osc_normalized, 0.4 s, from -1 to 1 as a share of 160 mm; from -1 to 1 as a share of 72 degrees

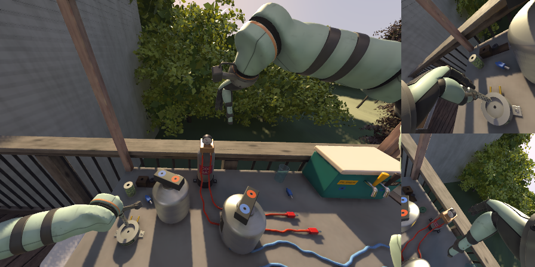R 459 -167 506, 0 0 -100, 100 0 0, 81, tips 13 -10 103, 18 89 104, 3 90 105. L 437 211 137, 1 -1 -100, -90 -43 -1, 6, tips 13 -30 105, 20 -48 105, 5 -48 105. Base. Camera 112 -19 666, 83 -19 -53, -21 -98 1

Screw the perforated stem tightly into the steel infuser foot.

[0.002, -0.002, -0.001, 0.000, 0.000, 0.000, -1.00, 0.000, 0.000, 0.000, 0.000, 0.000, 0.000, 0.000, 0.000, 0.000, -0.064, 0.007, -0.027, 0.000, 0.001, 0.003, 1.00, -0.005, 0.016, 0.007, 0.005, -0.011, 0.001, 0.001, -0.010, 0.006, 0.000, 0.000, 0.000]
